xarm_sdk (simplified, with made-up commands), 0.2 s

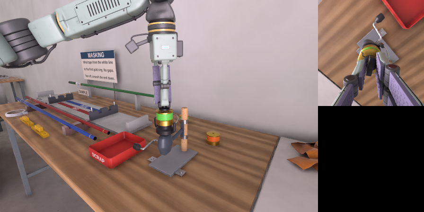R 713 -146 204, 0 0 -100, 75 66 0, 16. Camera 345 -374 309, 80 53 -28, 54 -84 -3
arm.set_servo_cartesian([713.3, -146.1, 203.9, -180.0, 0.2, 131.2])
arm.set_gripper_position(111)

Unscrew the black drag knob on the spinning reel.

arm.set_servo_cartesian([713.9, -147.1, 203.9, -180.0, 0.2, 142.2])
arm.set_gripper_position(56)
